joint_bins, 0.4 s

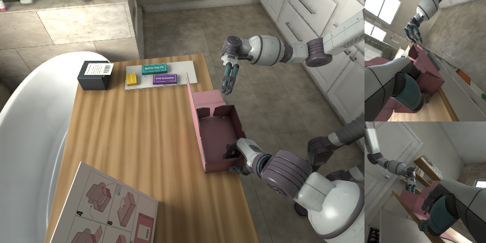R joints 24 26 7 95 113 -72 -79, 624 -240 29, 31 74 -59, 22 55 81, 27, tips 21 34 153, 30 81 155, 6 82 155. L joints 66 45 -54 104 79 -56 -59, 701 107 32, 37 -6 -93, 6 100 -4, 3, tips 22 -49 151, 30 -72 153, 7 -72 153. Torso joints 494. Base. Camera 897 404 723, -7 -59 -81, -99 14 -2

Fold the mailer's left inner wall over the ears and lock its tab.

147 129 118 110 123 123 127 58 128 128 128 128 128 128 128 128 128 128 128 128 128 128 128 128 0 128 128 128 128 128 128 128 128 128 128 128 128 128
